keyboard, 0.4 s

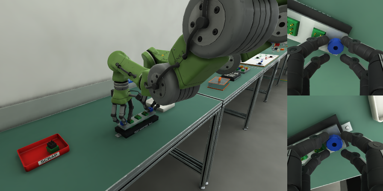R 34 389 764, 0 100 0, 93 0 37, 18, tips 18 -17 146, 18 17 147, -18 18 147, -18 -18 147. L -91 387 639, 0 100 0, -39 0 -92, 19, tips 18 17 147, 18 -18 147, -18 -17 147, -18 17 147. Base. Camera 459, 0 39 92, 100 0 0

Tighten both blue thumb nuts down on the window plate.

R> f3 s1 q50 x1 L> f3 q51
